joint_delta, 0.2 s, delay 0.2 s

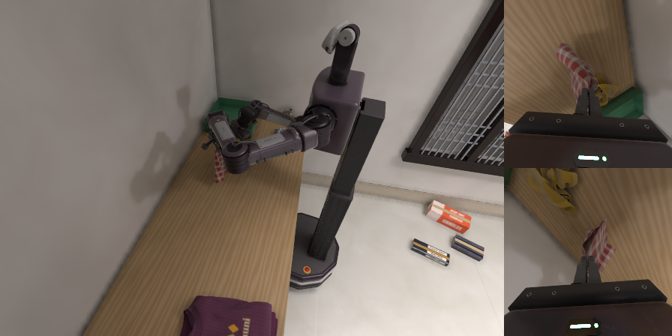R joints 18 -7 -24 99 -60 -93 16, 509 37 254, 42 14 -90, -86 38 -34, 2. L joints 80 45 -90 97 -61 -7 23, 544 119 256, 23 -31 -92, 86 -38 35, 2. Torso joints 869. Base. Camera 21 1015 1145, 25 -66 -70, -93 -37 2

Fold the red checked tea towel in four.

R593565510441462621414498 L489483517498552406597498 B500500500
